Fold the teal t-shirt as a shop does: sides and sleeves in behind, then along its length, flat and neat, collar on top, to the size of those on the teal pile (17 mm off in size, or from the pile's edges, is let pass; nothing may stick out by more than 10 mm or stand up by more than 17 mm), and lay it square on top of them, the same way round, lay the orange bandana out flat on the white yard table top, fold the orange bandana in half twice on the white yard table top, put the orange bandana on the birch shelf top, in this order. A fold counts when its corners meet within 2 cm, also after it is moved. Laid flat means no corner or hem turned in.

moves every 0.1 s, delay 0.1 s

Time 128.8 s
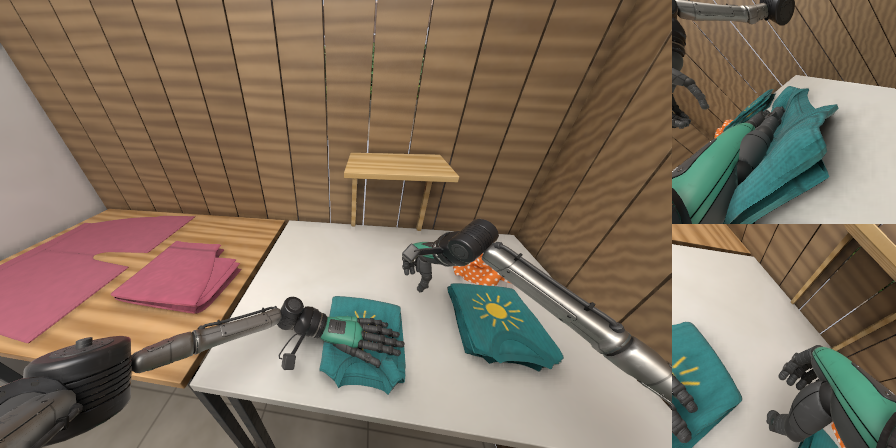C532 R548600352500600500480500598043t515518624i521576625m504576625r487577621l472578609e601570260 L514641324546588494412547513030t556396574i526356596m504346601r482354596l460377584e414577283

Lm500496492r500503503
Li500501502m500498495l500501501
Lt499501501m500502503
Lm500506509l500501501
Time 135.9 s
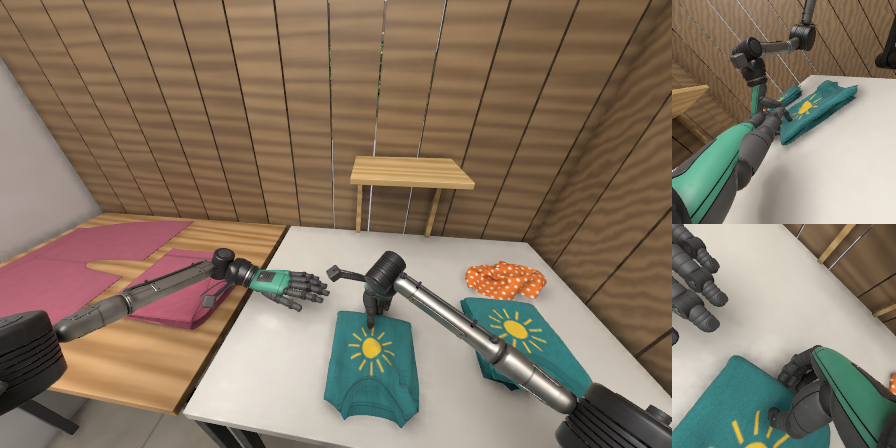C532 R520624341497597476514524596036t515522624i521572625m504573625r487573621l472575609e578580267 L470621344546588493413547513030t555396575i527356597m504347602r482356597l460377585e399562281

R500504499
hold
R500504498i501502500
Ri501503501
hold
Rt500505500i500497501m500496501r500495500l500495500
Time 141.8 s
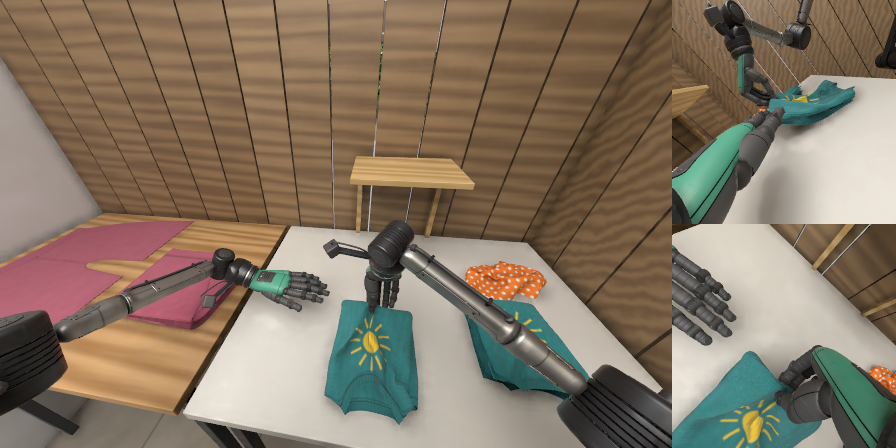C532 R519604333496595469514531594000t516545622i521558626m504553626r487548622l472550609e579576271 L470621344546588493413547513030t555396575i527356597m504347602r482356597l460377585e399562281

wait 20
R500496499501500500500
R499492497502500500500
R499487495503500500500
R499484493504500499500
R500480492505500499500
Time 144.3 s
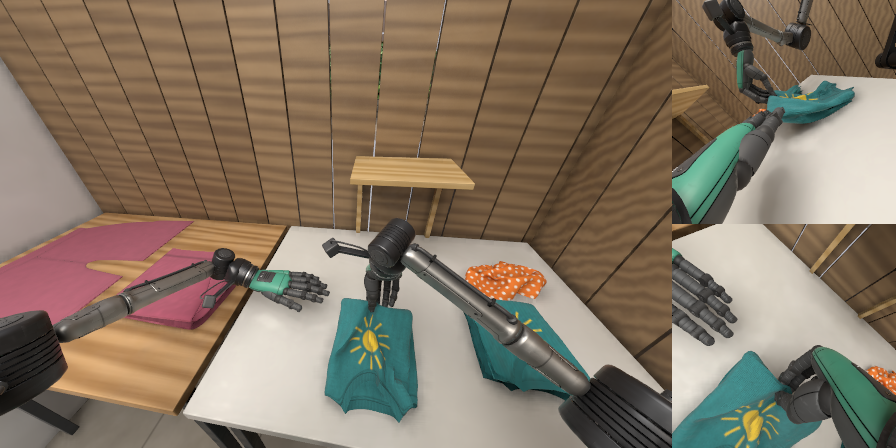C532 R519602332496596472514529595000t516545622i521558626m504553626r487548622l472550609e580575271 L470621344546588493413547513030t555396575i527356597m504347602r482356597l460377585e399562281

R499477491507500499500e507494502
R499474490507500499500
R499473489507500499500
R500471490507500499500
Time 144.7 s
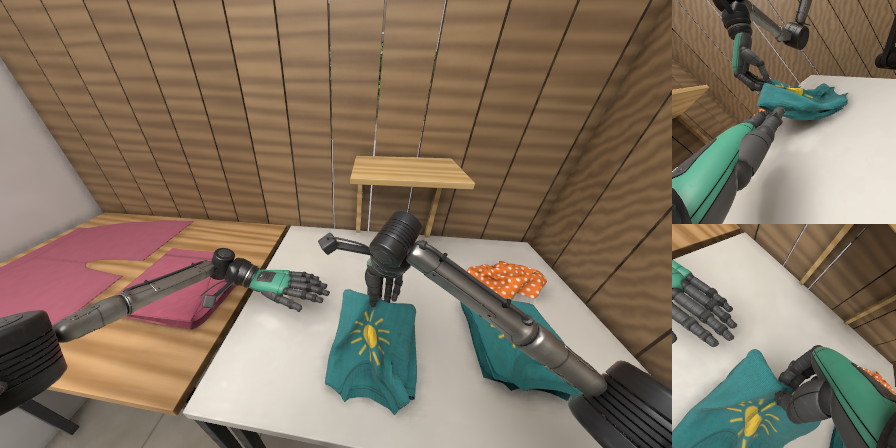C532 R519593329497598480514520597000t516545622i521558626m504553626r487548622l472550609e582573271 L470621344546588493413547513030t555396575i527356597m504347602r482356597l460377585e398562281

R500472489507500499500
R500472489507500499500e507486505
R502472489507500499500e512479506
R505471489506500499500e516473507
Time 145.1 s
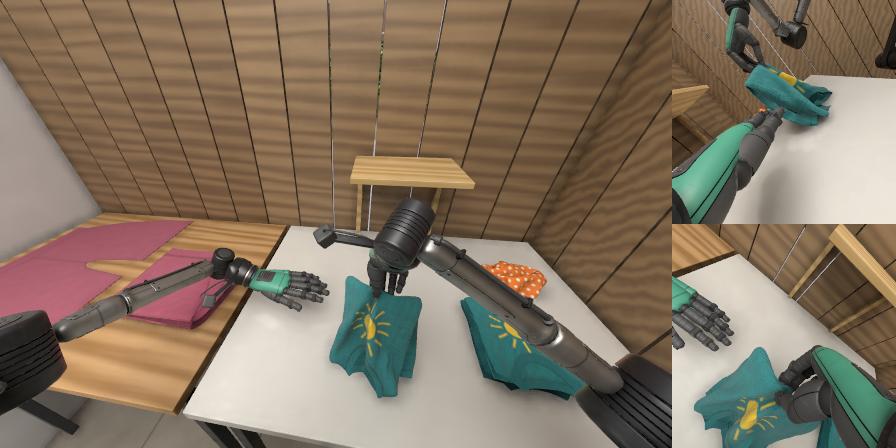C532 R519582325498600490515510598000t516545622i521558626m504553626r487548622l472550609e584570272 L470620344546588493413547513030t555396575i527356597m504347602r482356597l460377585e399562281

R507471488506500499500e518470505
R510472488506500499500e519470503
R512474490506500499500e519472499
R513480492504500499500e518476497
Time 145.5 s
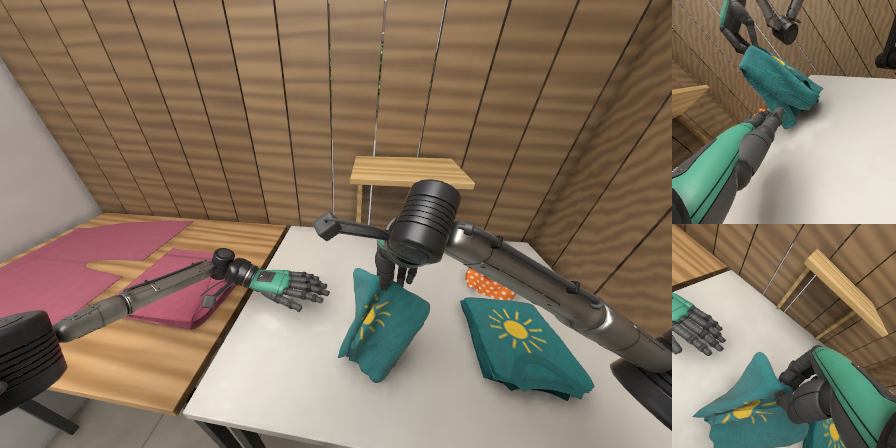C532 R521570321500600500515500599000t516545622i521558626m504553626r487548622l472550609e592559274 L470621344546588493413547513030t555396575i527356597m504347602r482356597l460377585e399562281

R515482494504499499500e520476493
R517487495e522478490
R520488495e523479487
R521490496e522481485
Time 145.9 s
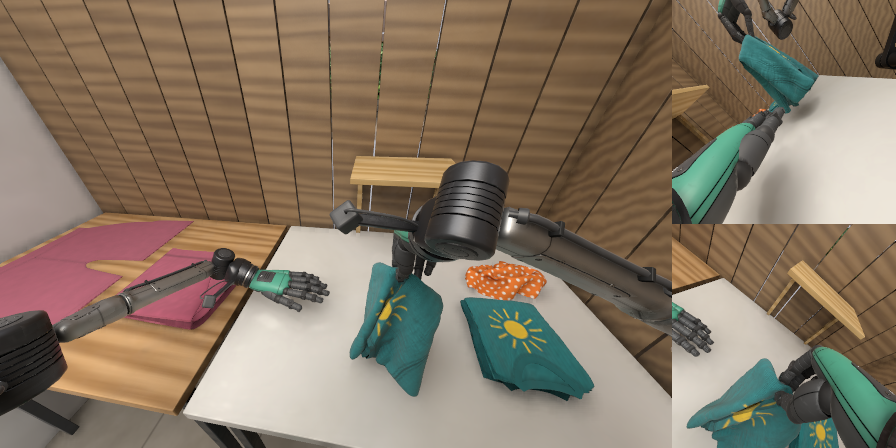C532 R527563318501600506514494599000t516545622i521558626m504553626r487548622l472550609e600549272 L470621344546588493413547513030t555396575i527356597m504347602r482356597l460377585e399562281

R522492496e520487483
R521494496501500500500e516493483
R519496496e515498483
R517497497
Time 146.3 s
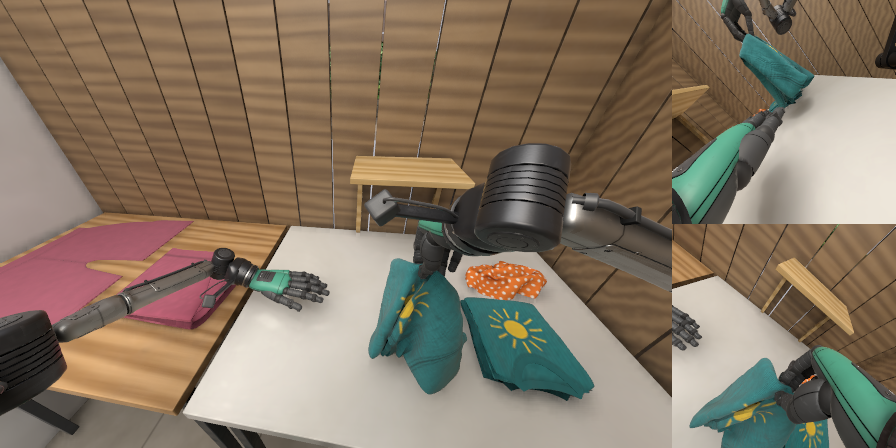C532 R536560317501600506514494599000t516545622i521558626m504553626r487548622l472550609e608544265 L470621344546588493413547513030t555396575i527356597m504347602r482356597l460377585e398562281

R515498498
R512498498
R509499498
R505500499
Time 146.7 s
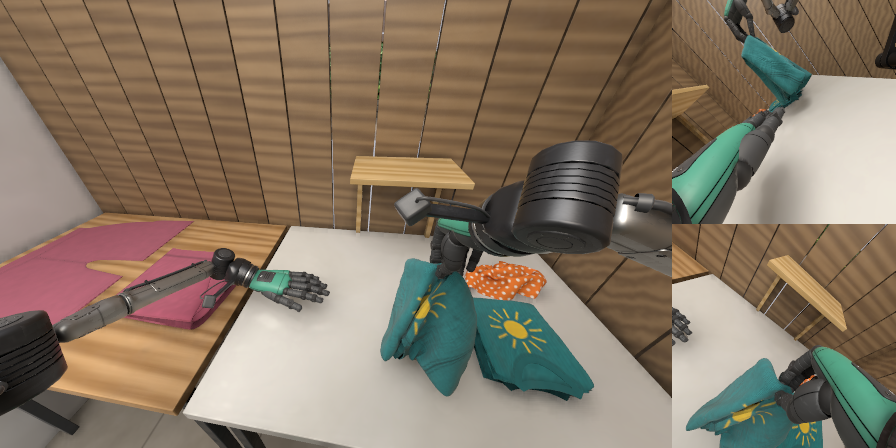C532 R542559316501600507514493599000t516545622i521558626m504553626r487548622l472550609e613544260 L470621344546588493413547513030t555396575i527356597m504347602r482356597l460377585e399562281

hold
hold
R500499500
hold
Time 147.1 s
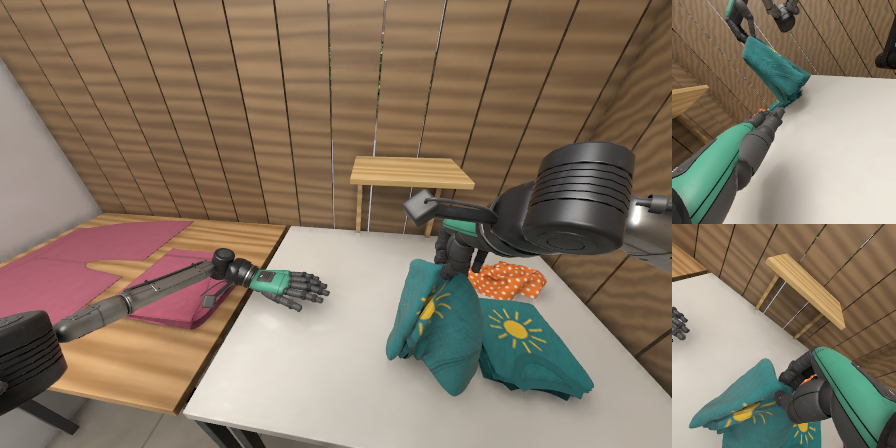C532 R543559315501600506514493599000t516545622i521558626m504553626r487548622l472550609e613544258 L470621344546588493413547513030t555396575i527356597m504347602r482356597l460377585e399562281

hold
hold
hold
hold
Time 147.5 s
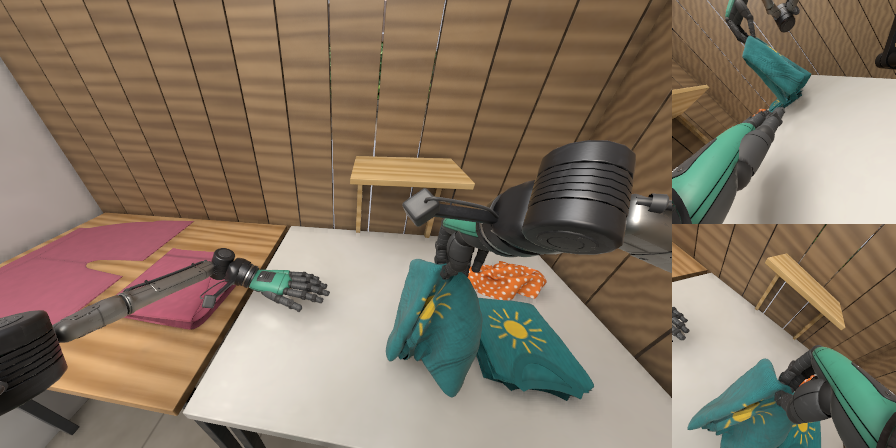C532 R543559315501600506514493599000t516545622i521558626m504553626r487548622l472550609e613544258 L470621344546588493413547513030t555396575i527356597m504347602r482356597l460377585e399562281

R503499499
R506497499
R510496498
R513495497501500500500
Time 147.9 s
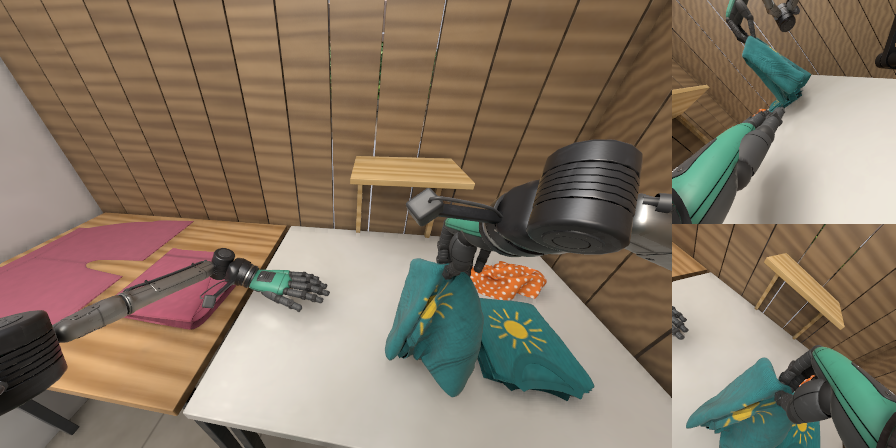C532 R544559315501600506514493599000t516545622i521558626m504553626r487548622l472550609e614543257 L470621344546588493413547513030t555396575i527356597m504347602r482356597l460377585e399562281

R516494497
R519492496
R522492496
R525492495
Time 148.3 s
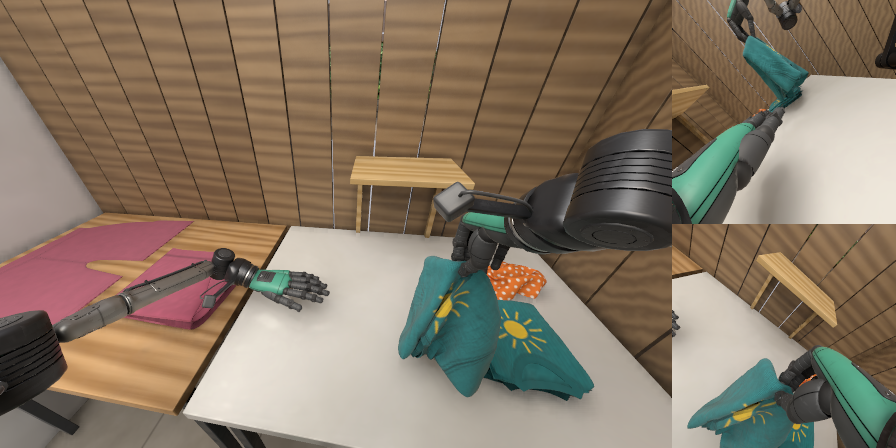C532 R550557314501600507514493599000t516545622i521558626m504553626r487548622l472550609e618542251 L470621344546588493413547513030t555396575i527356597m504347602r482356597l460377585e399562281

R526493494501501500500
R527494494
R527495494
R527496494
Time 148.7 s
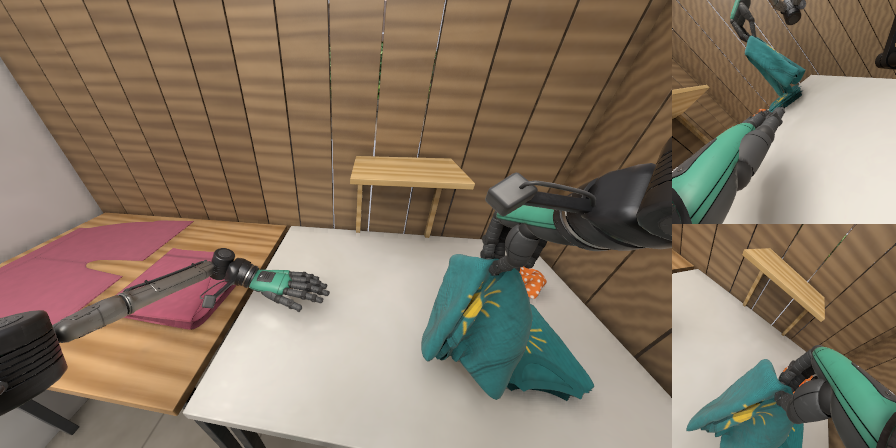C532 R561554312501600508515492599000t516545622i521558626m504553626r487548622l472550609e623540240 L470621344546588493413547513030t555396575i527356597m504347602r482356597l460377585e399562281

R526498492
R526499490501500500500
R526499488
R526498488
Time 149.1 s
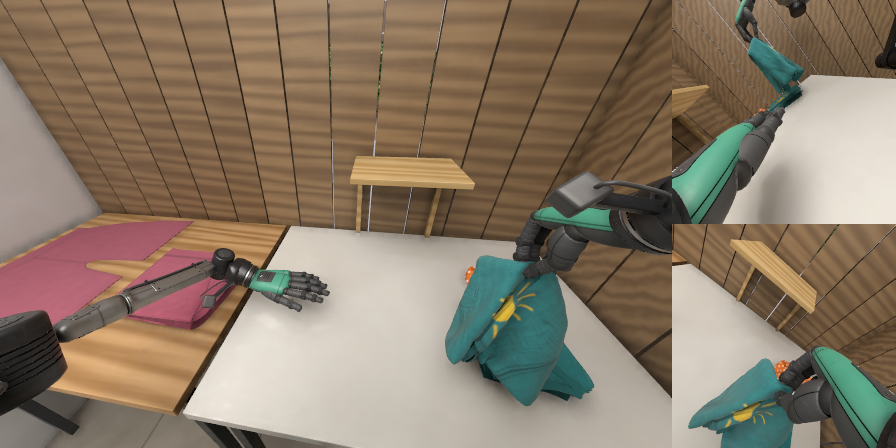C532 R571553309501600509515491599000t516545622i521558626m504553626r487548622l472550609e627535226 L470621344546588493413547513030t555396575i527356597m504347602r482356597l460377585e399562281

R526499487
R525499487501500500500
R525499487
R524499488e492486465
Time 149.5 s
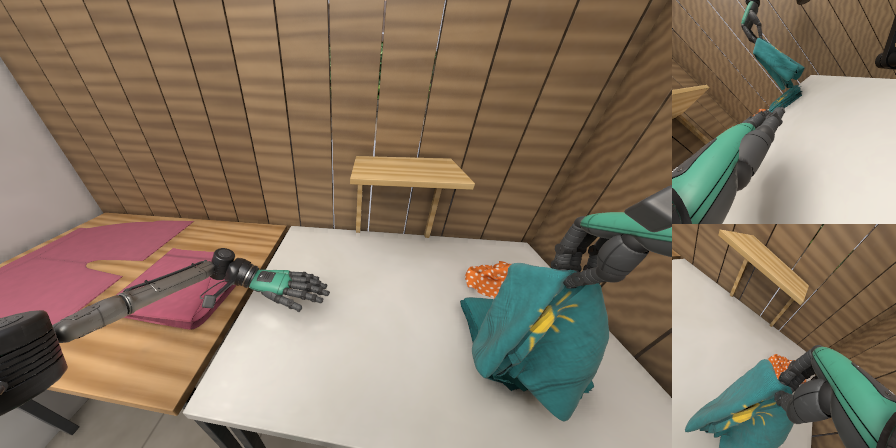C532 R582553304501600510515490598000t516545622i521558626m504553626r487548622l472550609e627528208 L470621344546588493413547513030t555396575i527356597m504347602r482356597l460377585e399562281

R522499490e493492471
R520500492
R518501494
R516503495
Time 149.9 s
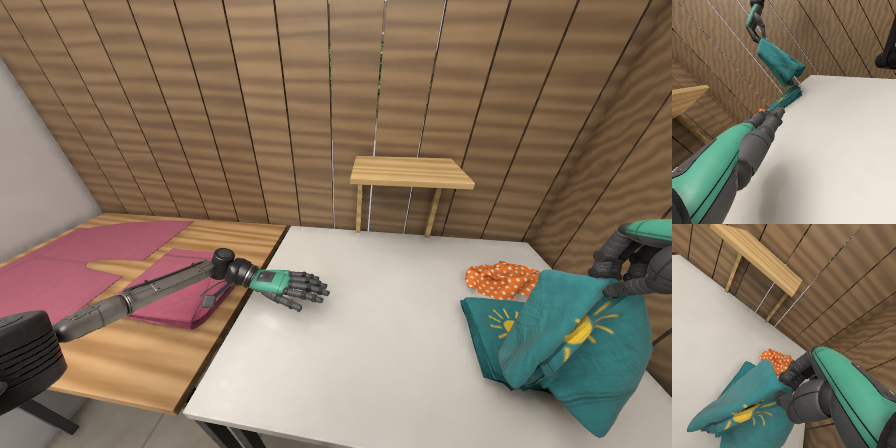C532 R591553300501599510515490598000t516545622i521558626m504553626r487548622l472550609e624523196 L470621344546588493413547513030t555396575i527356597m504347602r482356597l460377585e399562281

R513504496499500500500
R511505496
R509504497
R507503498
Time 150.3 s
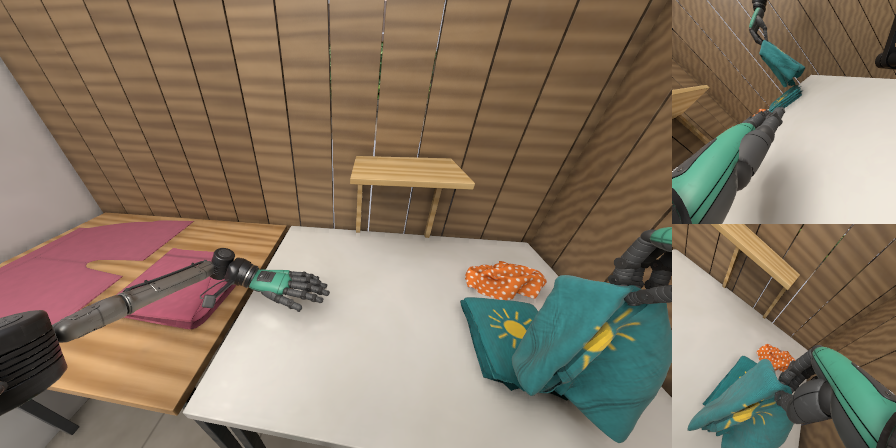C532 R596554298501600509515491599000t516545622i521558626m504553626r487548622l472550609e622522191 L470621344546588493413547513030t555396575i527356597m504347602r482356597l460377585e399562281

hold
hold
hold
R500502501499500500500
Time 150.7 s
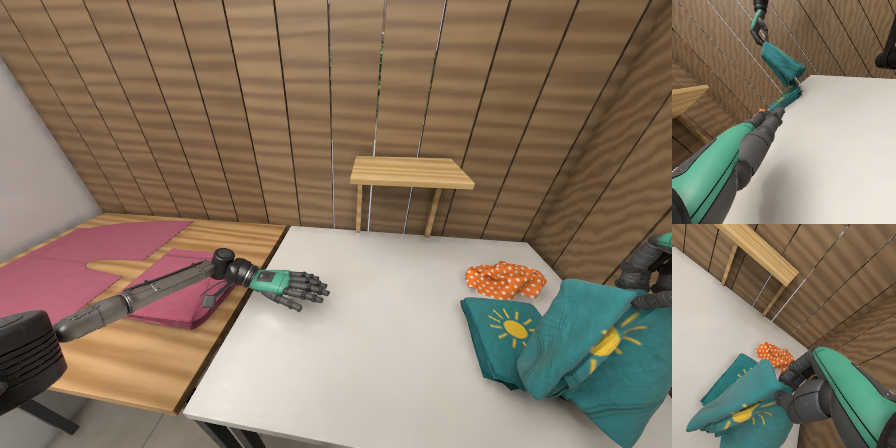C532 R598555298501600509515491598000t516545622i521558626m504553626r487548622l472550609e621521190 L470621344546588493413547513030t555396575i527356597m504347602r482356597l460377585e399562281

R500505503498500500500
R501509505498500500500
R501512507498500500500
R502515510497500500500
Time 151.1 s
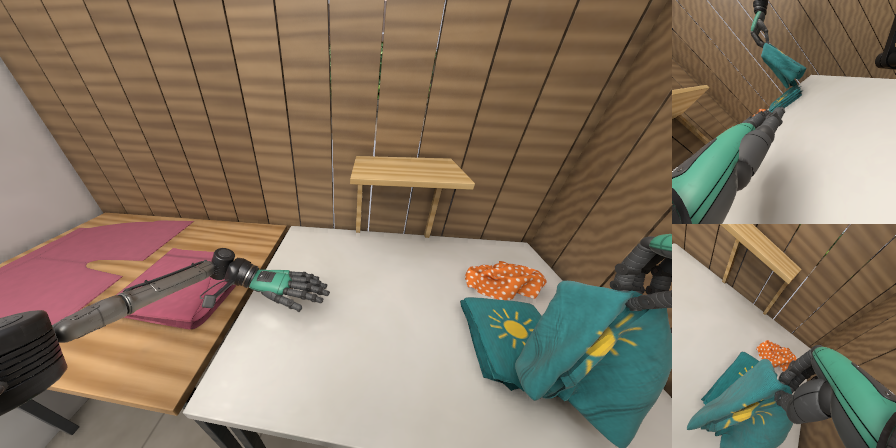C532 R598557299501600507515493599000t516545622i521558626m504553626r487548622l472550609e622522192 L470621344546588493413547513030t555396575i527356597m504347602r482356597l460377585e399562281

R502518512496500501500
R502518515495500501500
R502518517495500501500
R502517519495500500500
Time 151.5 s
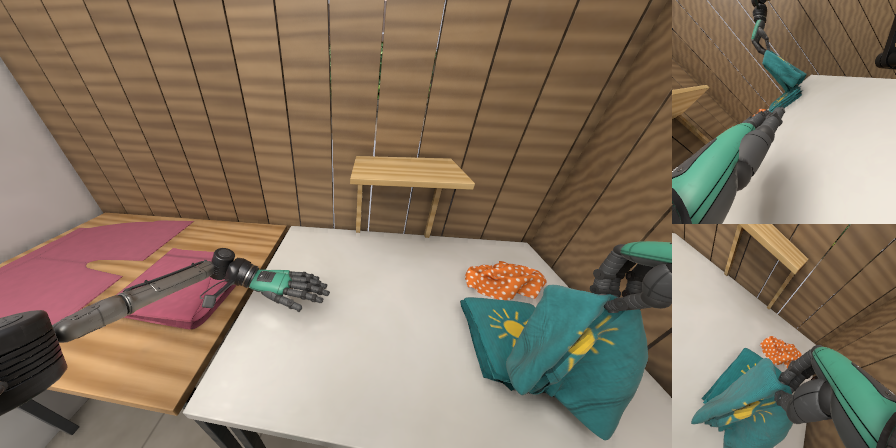C532 R599564303500600501515499599000t516545622i521558626m504553626r487548622l472550609e625524199 L470621344546588493413547513030t555396575i527356597m504347602r482356597l460377585e399562281

R503517520495500500500
R503516520495500500500
R503515520495500501500
R503516520495500501500
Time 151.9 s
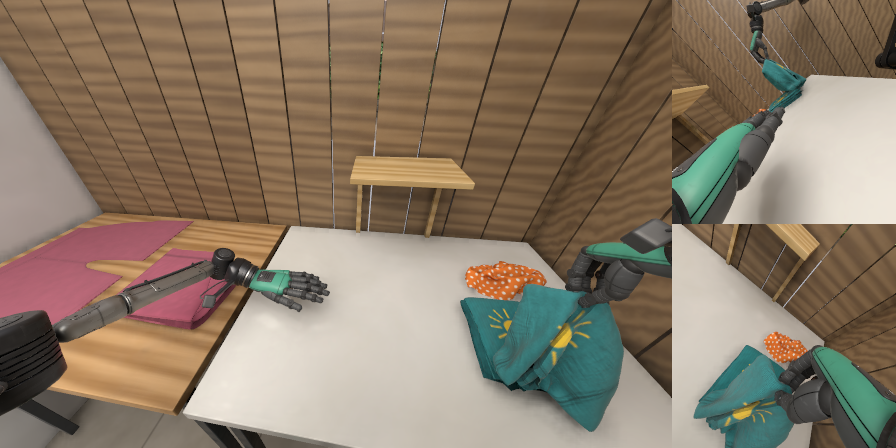C532 R600571311499600494515506599000t516545622i521558626m504553626r487548622l472550609e627530211 L470621344546588493413547513030t555396575i527356597m504347602r482356597l460377585e399562281

R503517520495500500500
R502518519496500500500
R502517518496500500500
R503517518496500501500
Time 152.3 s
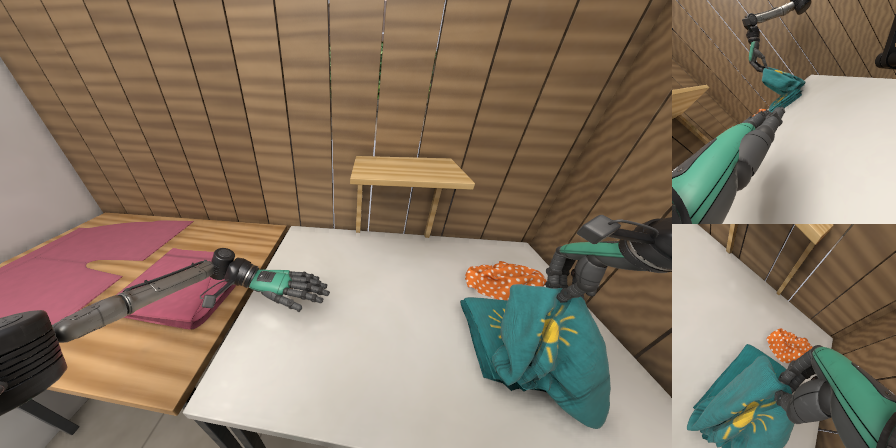C532 R601578319498599487515513598000t516545622i521558626m504553626r487548622l472550609e627537222 L470621344546588493413547513030t555396575i527356597m504347602r482356597l460377585e398562281

R503518518496500500500
R503518518496500500500
R502519517496500500500
R502518517496500501500
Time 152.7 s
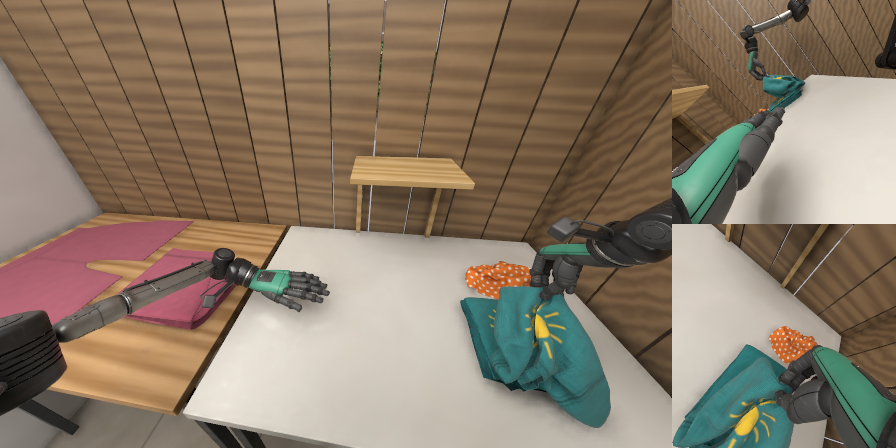C532 R602585326497598481514520597000t516545622i521558626m504553626r487548622l472550609e625543231 L470621344546588493413547513030t555396575i527356597m504347602r482356597l460377585e398562281

R502518516496500501500
R502516515497500500500
R502516513497500500500
R502513511497500500500
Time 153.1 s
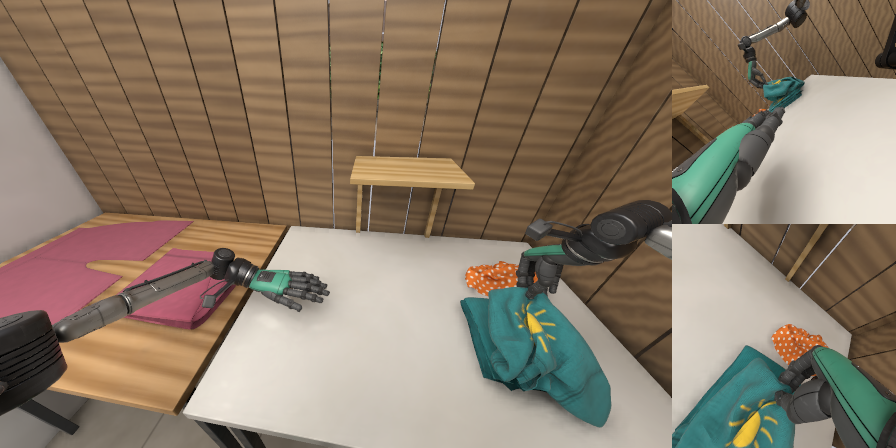C532 R603592333496597475514525596000t516545622i521558626m504553626r487548622l472550609e622547239 L470621344546588493413547513030t555396575i527356597m504347602r482356597l460377585e398562281

R502511509
R501508506499500500500
R500506504499500500500
R500503502
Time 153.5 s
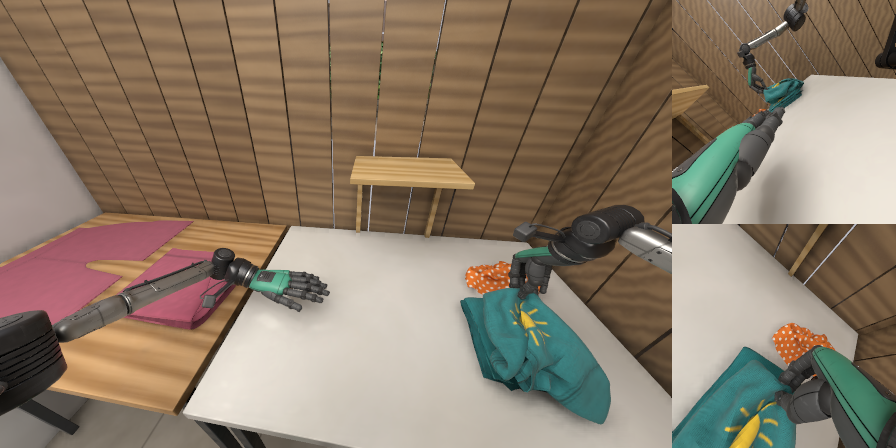C532 R604597336496596472514529595000t516545622i521558626m504553626r487548622l472550609e620550244 L470621344546588493413547513030t555396575i527356597m504347602r482356597l460377585e399562281

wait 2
R500499500
hold
R500497499 L499499499
R500495497501500500500 L498498498500499500500
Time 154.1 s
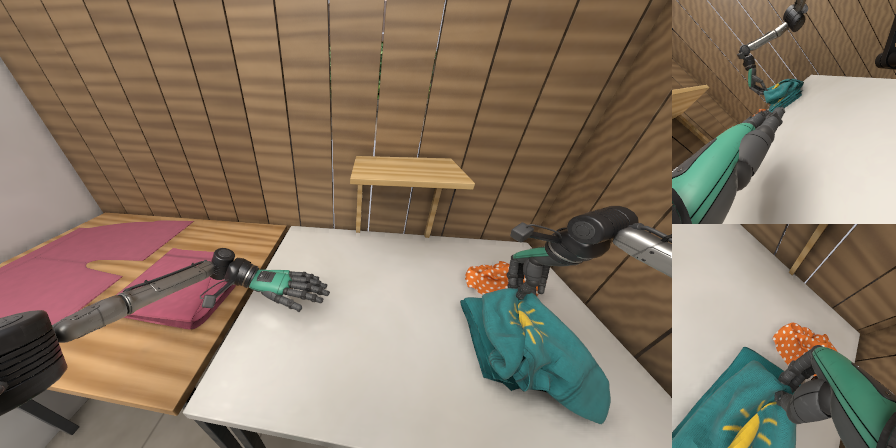C532 R604598337496596471514529595000t516545622i521558626m504553626r487548622l472550609e619550245 L470621344546588493413547513030t555396575i527356597m504347602r482356597l460377585e399562281

R499491495502500500500 L497498497
R499487493503500500500 L496497496500498500500
R499483490503500500500e507490488 L495496495500497500500
R498480488504500499500e508488485 L492495494500497501500
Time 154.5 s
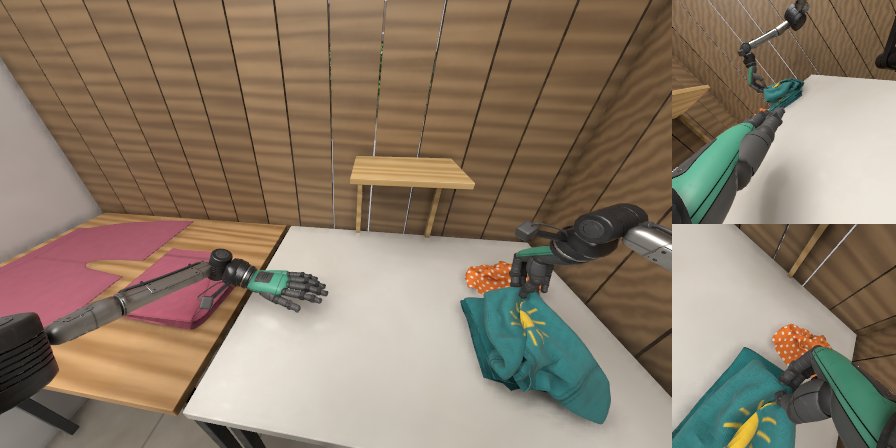C532 R604595335496596473514527595000t516545622i521558626m504553626r487548622l472550609e621549243 L469620343546588494412547512030t555396575i527356597m504347602r482356597l460377585e397562280

R498476487504500499500 L491494492500497501500
R498473486505500499500 L491494492500496501500
R498471485506500500500 L491494492500496500500
R498470483506500500500 L491493492500496500500
